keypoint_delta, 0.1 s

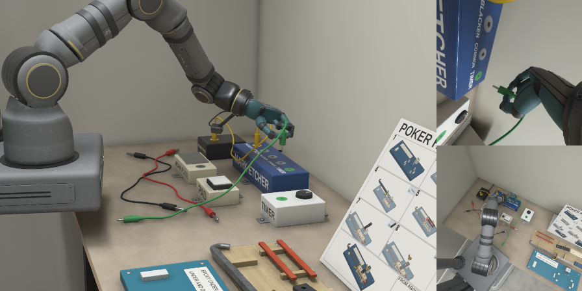R 154 423 1559, 46 46 -76, 85 0 52, 2, tips 14 28 90, 16 48 91, 5 38 53. Base. Camera 558, 0 27 96, 100 -1 0

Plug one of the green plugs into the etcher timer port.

R516524498507494501499495497t502516491i503485490m500500500 B500500500
